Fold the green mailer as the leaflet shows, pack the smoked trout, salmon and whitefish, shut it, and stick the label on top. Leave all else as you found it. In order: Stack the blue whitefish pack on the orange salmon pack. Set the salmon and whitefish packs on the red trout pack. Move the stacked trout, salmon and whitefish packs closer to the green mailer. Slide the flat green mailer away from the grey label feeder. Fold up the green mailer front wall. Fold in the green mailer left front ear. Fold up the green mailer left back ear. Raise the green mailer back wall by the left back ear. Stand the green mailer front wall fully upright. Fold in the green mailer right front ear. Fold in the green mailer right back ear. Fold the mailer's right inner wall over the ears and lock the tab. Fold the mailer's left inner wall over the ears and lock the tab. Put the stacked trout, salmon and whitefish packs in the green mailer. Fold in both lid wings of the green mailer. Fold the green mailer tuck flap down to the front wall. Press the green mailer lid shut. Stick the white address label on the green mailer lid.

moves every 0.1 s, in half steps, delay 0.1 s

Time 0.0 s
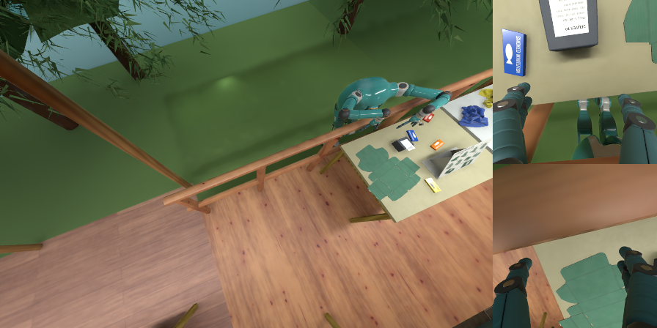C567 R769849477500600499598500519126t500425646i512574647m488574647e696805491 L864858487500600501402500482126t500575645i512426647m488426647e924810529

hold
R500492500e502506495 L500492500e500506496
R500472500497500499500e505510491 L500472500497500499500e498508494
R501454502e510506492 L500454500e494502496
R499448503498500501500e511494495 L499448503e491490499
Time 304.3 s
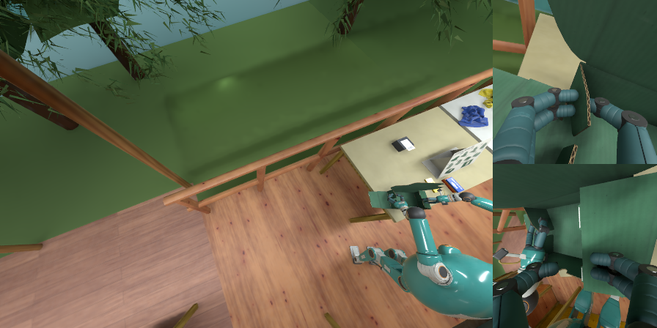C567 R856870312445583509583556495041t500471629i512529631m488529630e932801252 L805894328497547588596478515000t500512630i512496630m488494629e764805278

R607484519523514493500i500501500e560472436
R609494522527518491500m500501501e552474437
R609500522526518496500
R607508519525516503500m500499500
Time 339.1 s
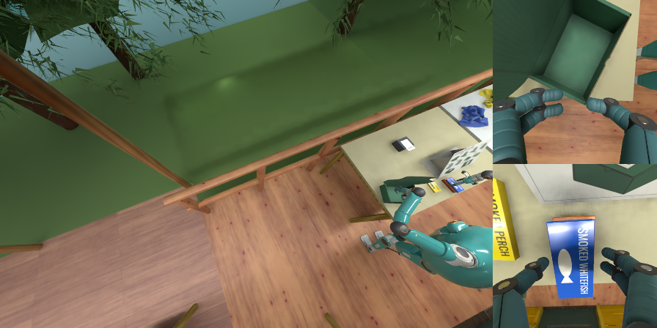C567 R946891351500600500593500537076t500453646i512547647m488546646e981793297 L799863318523597509528502404028t500523629i512477630m488478630e736814257

R500542500t500499500i500500499m500501500 L573544472496532510500t500499500i500502500m500502500
R500540500i500501500 L573544472496532510500t500501500i500500501m500501500
R500526500t500499500i500501500 L571546473497532510500t500499500i500502500m500502500
R500508500 L565552473497530510500t500500501i500501500m500501500
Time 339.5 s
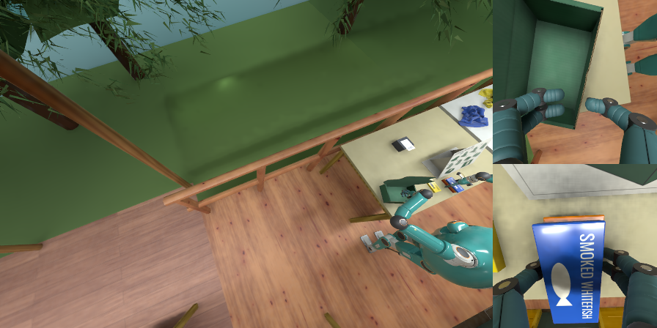C567 R946898351501600500593499537076t500452646i512546646m488546646e980795301 L814873312517599502504501400027t500523629i512478631m488479630e744819267

Ri500501501 L545566484499520507500m500500501
L521576493499510503500m500499500
Rm500501501 L506582500e507538501
Rm500502501 L501576502
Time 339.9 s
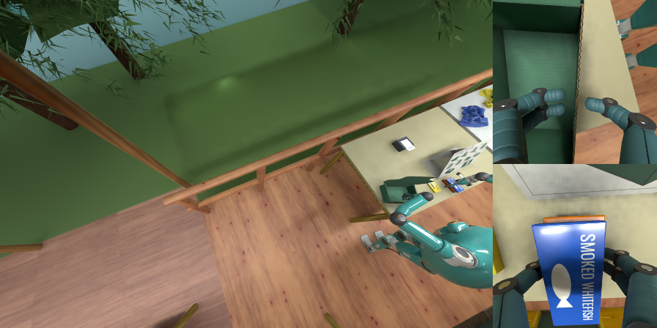C567 R946898351501600501593499537076t500452646i512546646m488546646e980795301 L820888309514599499494500400026t500522630i512479630m488479630e748827271

L501548502
L500516500
hold
hold
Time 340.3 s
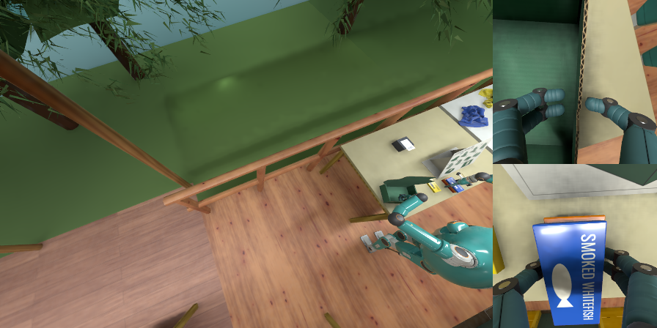C567 R946898351501600501593499537076t500452646i512546646m488546647e980795301 L820894309514599499494500400026t500522630i512479630m488479630e748830271

hold
Ri500501501 L501500502
hold
Rm500502500 L501498502
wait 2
Rm500502500
Rm500501500
